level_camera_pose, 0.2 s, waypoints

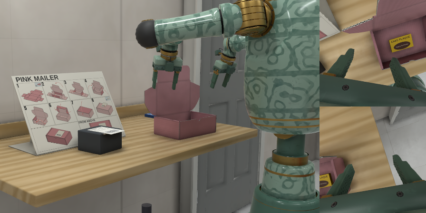R 284 192 1967, -24 93 28, 74 0 67, 78. L 20 171 1682, -13 96 25, 97 7 23, 73. Base. Camera 386, 0 15 99, 100 -1 0
R571548742476593528574500567078 L505543670487596525597507523073 B500500500

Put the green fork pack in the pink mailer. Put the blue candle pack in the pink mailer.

L501539668483595527592505538073
